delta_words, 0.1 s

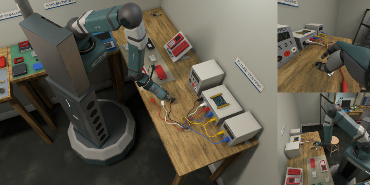R 148 1059 699, 62 75 23, 43 -8 -90, 14, tips 14 26 124, 16 67 126, 6 43 74. Base. Camera 1908, -2 83 56, 100 2 0

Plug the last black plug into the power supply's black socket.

R right 4 near 3 tipnear 5 ccw 7 tipleft 9 close 1t500500500i500500500m500500500 B500500500
